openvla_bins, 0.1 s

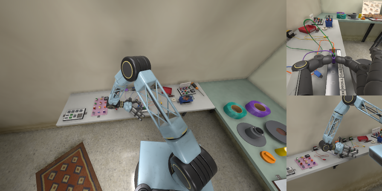R -16 111 912, 92 17 34, 10 77 -63, 7, tips 0 -18 158, 30 112 167, 0 12 160, -30 117 164. Camera 831, 0 -64 -77

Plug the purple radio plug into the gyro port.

128 128 128 128 128 128 0 128 128 128 128 128 128 128 128 128 128 128 128
